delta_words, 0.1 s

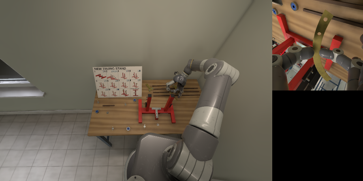R 299 860 562, -48 82 -31, 86 51 0, 9, tips 0 -19 159, 30 98 175, 0 13 161, -30 97 176. Base. Camera 981, 0 83 55, 100 0 0

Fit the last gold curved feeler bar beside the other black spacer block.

R right 12 up 20 near 44 tipnear 13 cw 13 tipleft 12 close 9t500508496i500498501m500487493r500498501 B500500500
